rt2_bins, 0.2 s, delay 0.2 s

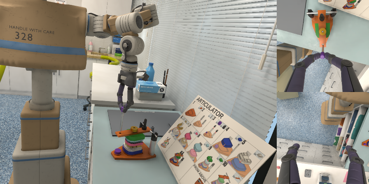R 285 -197 424, 0 0 -100, 0 100 0, 126, tips 0 -74 146, 0 74 147. L 442 320 216, 0 0 -100, 98 20 0, 7, tips 0 11 145, 0 -13 146. Base. Camera 1106 102 509, -88 36 -30, 33 93 15

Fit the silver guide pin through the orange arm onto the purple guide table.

0 128 128 128 128 128 128 0 128 128 128 128 128 128 128 128 123 128 131 128 255 128 128 128 128 128 128 128 128 128
